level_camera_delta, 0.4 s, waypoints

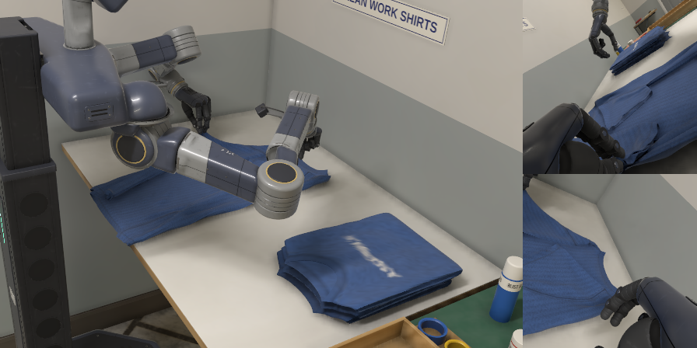R 144 746 1483, 1 100 6, 20 -6 98, 31, tips 15 24 124, 24 70 125, 6 70 125, -10 40 66, -22 40 59. L -134 819 1794, 33 91 -25, -73 41 55, 0, tips 16 -40 125, 25 -50 126, 7 -51 127, -10 -43 56, -22 -42 51. Base. Camera 1692, 3 47 88, 100 -7 0

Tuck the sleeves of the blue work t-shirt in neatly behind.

R500500500500500500501t500500500i500500500m500500500r500500500l500500500 L492520494504501504500t505460477i493519490m497522486r500501501l501501500 B500500500
